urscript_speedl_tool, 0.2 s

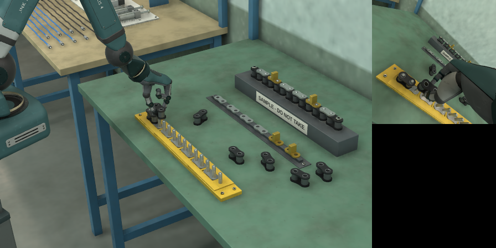R -120 856 1597, -1 100 3, 88 0 47, 12, tips 15 27 124, 15 64 125, 7 45 62. Base. Camera 950, -2 50 87, 100 5 0

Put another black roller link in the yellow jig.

speedl(in_tool([-0.007, 0.007, 0.017, 0.00, 0.00, 0.00]), a=5)
rq_move(255)
set_thumb([0.000, 0.000, 0.000])
set_index([0.000, 0.000, 0.000])
set_middle([0.000, 0.000, 0.000])
set_base([0.000, 0.000, 0.00])
